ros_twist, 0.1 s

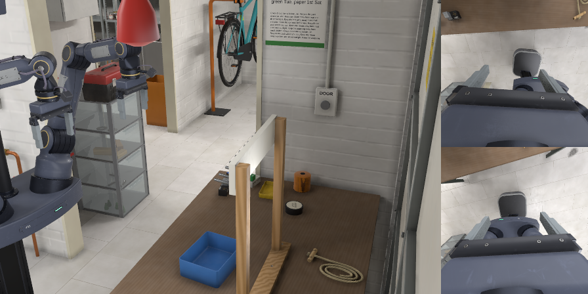R 373 -61 490, 0 0 -100, 0 -100 0, 110. L 424 250 490, 0 0 -100, 0 -100 0, 110. Base. Camera 1472 -966 1012, -46 80 -39, 87 49 -2

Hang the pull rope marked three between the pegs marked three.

right_twist: {linear: {x: -0.005, y: -0.002, z: 0.001}, angular: {x: 0.00, y: 0.00, z: 0.00}}
right_gripper: {position: 0.110}
left_twist: {linear: {x: -0.005, y: -0.002, z: 0.002}, angular: {x: 0.00, y: 0.00, z: 0.00}}
left_gripper: {position: 0.110}
cmd_vel: {linear: {x: 0.021, y: 0.001}, angular: {z: 0.04}}
